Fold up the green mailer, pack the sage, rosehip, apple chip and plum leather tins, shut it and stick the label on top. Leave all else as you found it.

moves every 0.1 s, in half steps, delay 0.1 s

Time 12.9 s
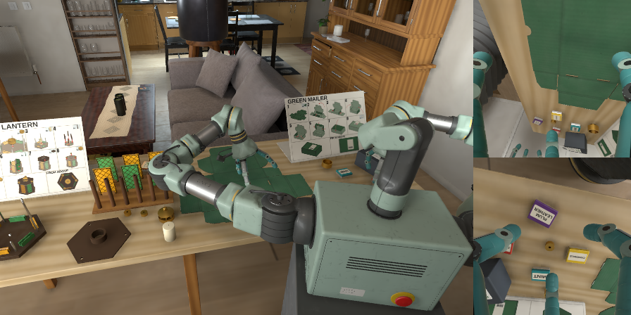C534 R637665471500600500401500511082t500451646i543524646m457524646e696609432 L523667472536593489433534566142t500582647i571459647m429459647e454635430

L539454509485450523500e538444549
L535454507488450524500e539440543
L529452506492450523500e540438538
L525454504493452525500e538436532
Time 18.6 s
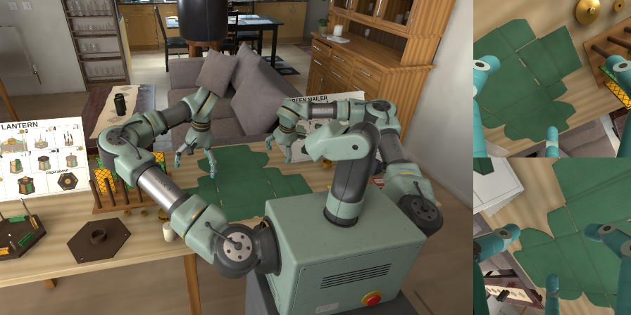C534 R552667513501590543432532434084t500450646i543525646m457525646e618606466 L473651465488599511403491477131t500574646i564463647m436463647e436599404

R450544608533462491500 L503522565512534513500i496503500m504503500
R460566601519478496500 L504522564512534513500i495503500m505503500
R470588591 L503522565511532515500t500499500
R479594580 L503522565509532513500t500498500i495502500m505503500
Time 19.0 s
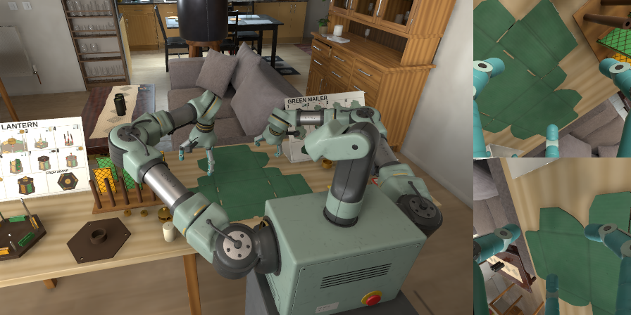C534 R541675535494580559452550428084t500450646i544525646m457525646e606619469 L474655478483596521401483498117t500567647i558467646m442467646e440601411

R491570551 L503522565509532513500t500497500i496502500m504502500
R498536524503500500500 L504520564509534513500t500497500i495503500m505503500
L503520562511534515500t500497500
R503500498 L504520564512534513500t500496500i495503500m505503500
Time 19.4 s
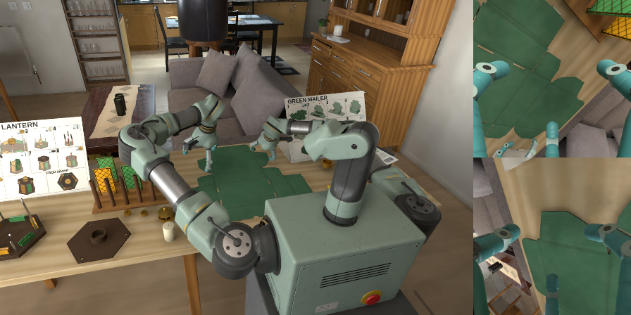C534 R539686544494580560452550428084t500450646i544525646m457525646e601627469 L474660490481594529404476516107t500564646i553470646m447470646e444604416

L503522565511534512500t500496500
L503524565509534513500t500492500i495503500m504502500
L500524564509532513500t500496500i497502500
L501524562511532515500t500497500i496502500m504502500
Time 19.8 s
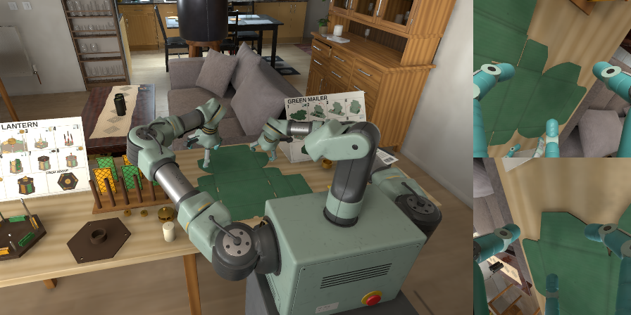C534 R539686544494580560452551428084t500450646i544525646m457525646e601627469 L474663500481591537411468532098t500559646i548472646m451472646e446607420

L501528559512532513500t500498500
L498532558511532512500t500497500i498501500
L495552568507524510500t500496500
L491572579t500496500
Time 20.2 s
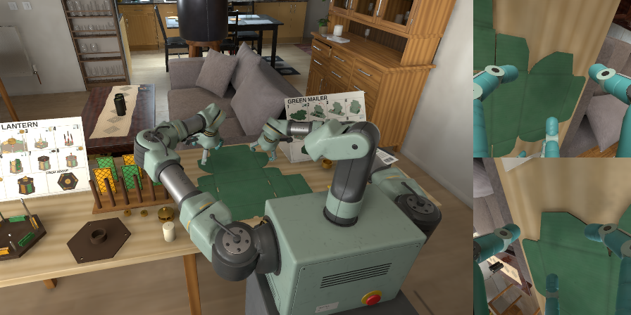C534 R539686544494580560452551428084t500450646i544525646m457525646e601627469 L474668512482587546421459546090t500555646i545474646m455474646e448612424

L488592585t500495500i492504500m508504500
L488596578t500490499i485509498m515509498
L491568551t500500501i501500500m499500500
L495534524t500503500
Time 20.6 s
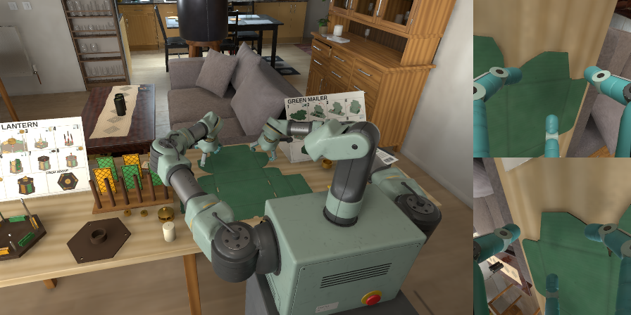C534 R539686544494580560452551428084t500450646i544525646m457525646e601627469 L472683526483586548425457550075t500548646i538478646m462478646e457624432

hold
hold
hold
hold
